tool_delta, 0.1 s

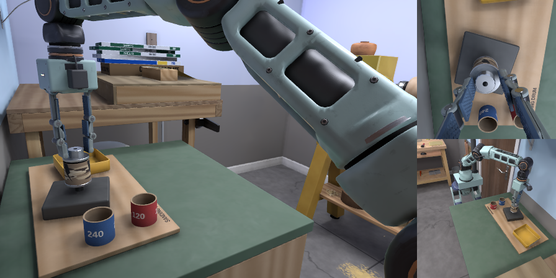R -285 194 564, 1 100 0, 64 0 77, 41. Base. Camera 347, 1 28 96, 100 -5 0

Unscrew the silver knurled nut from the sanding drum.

R500500501500500504500 B500500500
